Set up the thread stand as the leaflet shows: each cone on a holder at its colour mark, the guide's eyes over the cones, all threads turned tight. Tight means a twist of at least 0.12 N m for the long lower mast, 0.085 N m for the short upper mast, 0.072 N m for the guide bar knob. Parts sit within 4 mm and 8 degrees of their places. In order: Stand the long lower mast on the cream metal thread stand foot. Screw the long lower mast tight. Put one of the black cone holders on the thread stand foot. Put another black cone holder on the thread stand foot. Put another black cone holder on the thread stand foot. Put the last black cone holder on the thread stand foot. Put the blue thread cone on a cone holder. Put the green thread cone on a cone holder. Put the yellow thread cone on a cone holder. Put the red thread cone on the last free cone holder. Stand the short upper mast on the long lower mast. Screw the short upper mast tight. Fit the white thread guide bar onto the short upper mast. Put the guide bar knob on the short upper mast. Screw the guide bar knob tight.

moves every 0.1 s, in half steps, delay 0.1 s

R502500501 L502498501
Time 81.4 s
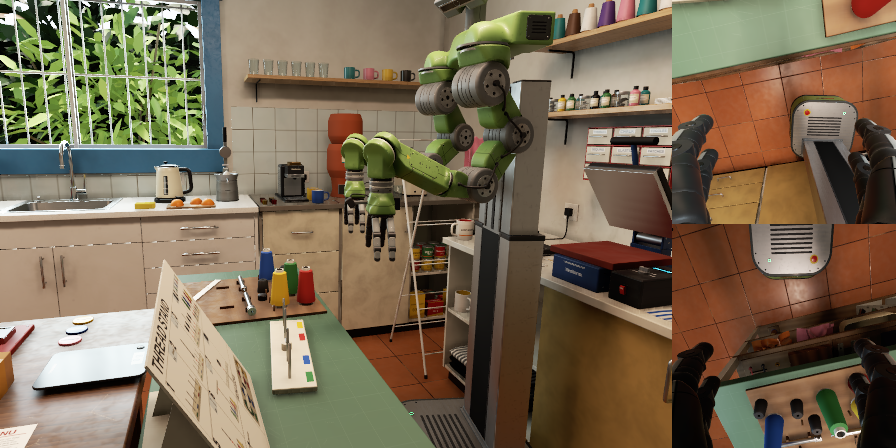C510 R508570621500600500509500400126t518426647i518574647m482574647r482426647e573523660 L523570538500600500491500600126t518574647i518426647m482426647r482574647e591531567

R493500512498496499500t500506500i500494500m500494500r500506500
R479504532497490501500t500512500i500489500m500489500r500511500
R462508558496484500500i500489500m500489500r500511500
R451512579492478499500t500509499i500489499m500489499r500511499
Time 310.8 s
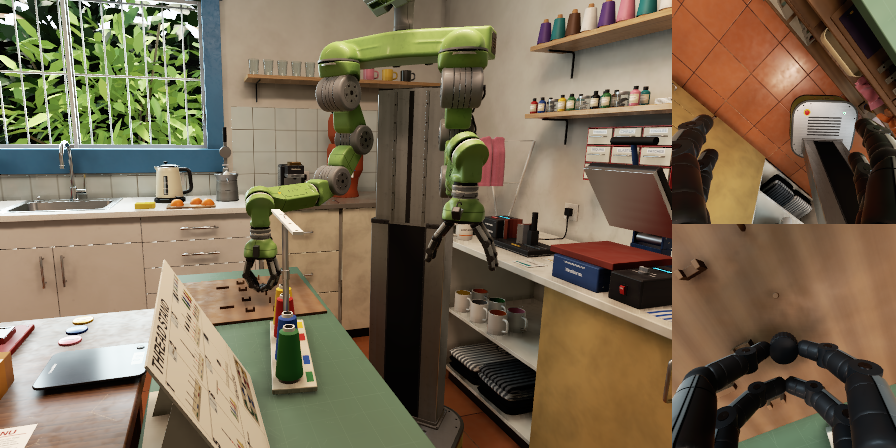C510 R441606568500600500600500494022t518482646i518519646m482507642r482495641e490533627 L570570514500600500411500546126t518574647i518426647m482426647r482574647e582531587

R582424441500418500500
R582424441501416498500
R581424443501416498500
R580424444499418497500
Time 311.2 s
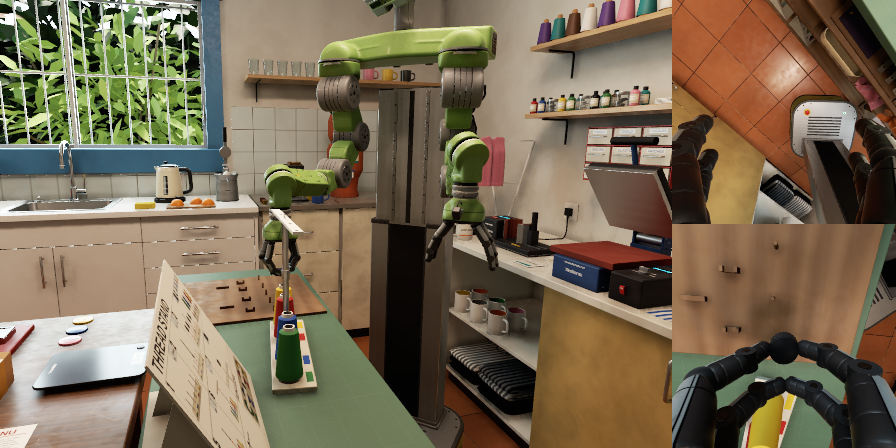C510 R458590556499600500587501549021t518482646i518519646m482507642r482495641e492527625 L570570514500600500411500546126t518574647i518426647m482426647r482574647e582531587

R579424446499418497500
R578424448501416498500
R577422447501416498500
R574424448499418497500e505468451
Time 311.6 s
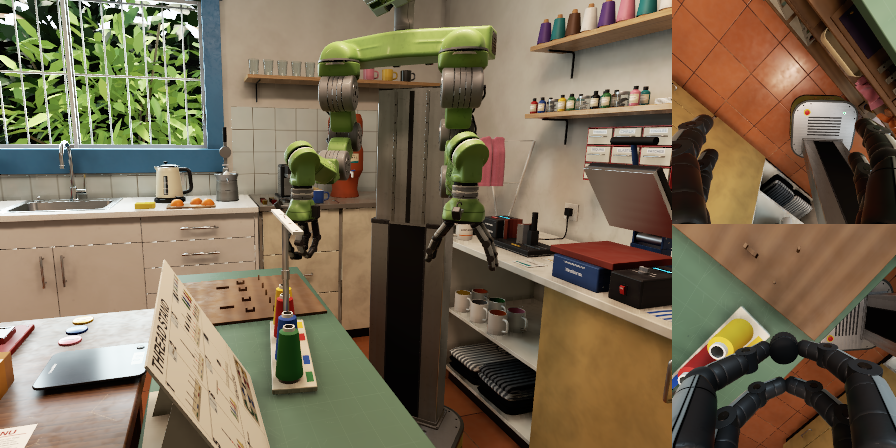C510 R474574544499600500544500590021t518482646i518519646m482507642r482495641e492520619 L570570514500600500411500546126t518574647i518426647m482426647r482574647e582531587

R568422447499418497500e508476446
R551424443500418500500e507468438
R530424437500418500500e502458429
R501424428499418497500e494446423
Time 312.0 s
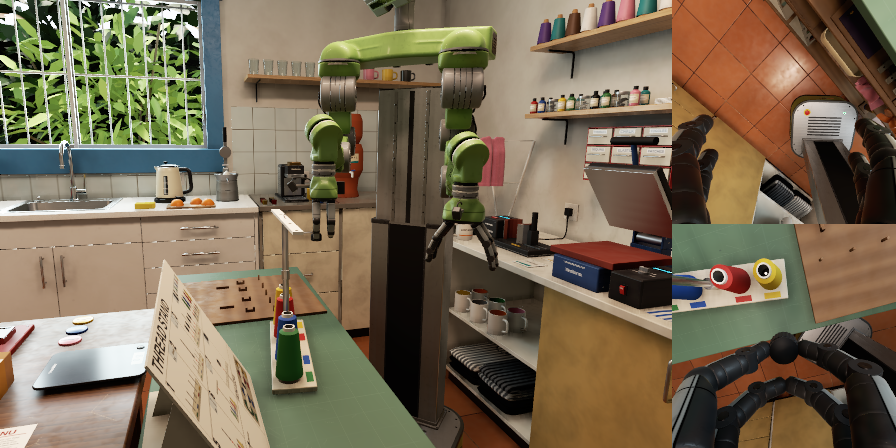C510 R488558532500600500485500599021t518482646i518519646m482507642r482495641e493513607 L570570514500600500411500546126t518574647i518426647m482426647r482574647e582531587

R471426420499420497500
R447428415498422499500
R434432414497426501500
R430436417497432501500
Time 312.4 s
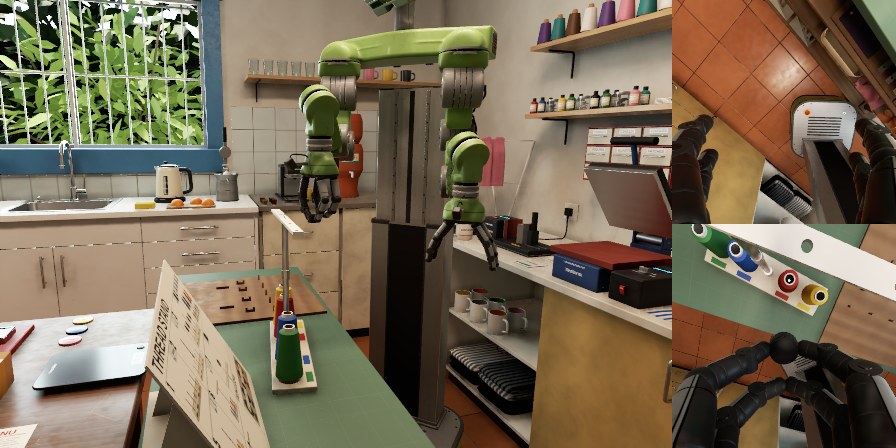C510 R484543515501600501433500574021t518482646i518519646m482507642r482495641e490499589 L570570514500600500411500546126t518574647i518426647m482426647r482574647e582531587

R436442422497438501500e467440420
R451454441496452500500e472460436
R465470462496468500500e481480459
R483484485497484501500e489494478
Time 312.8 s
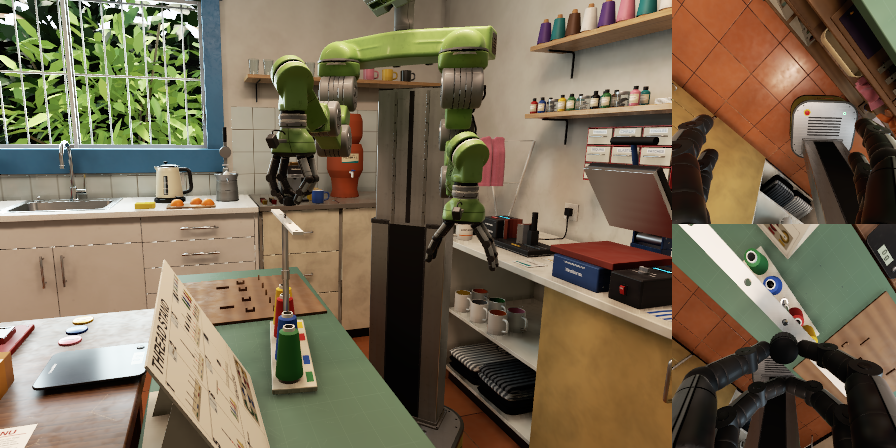C510 R471531499501600501408500538021t518482646i518519646m482507642r482495641e484486573 L570570514500600500411500546126t518574647i518426647m482426647r482574647e582531587

R494494499
hold
hold
hold
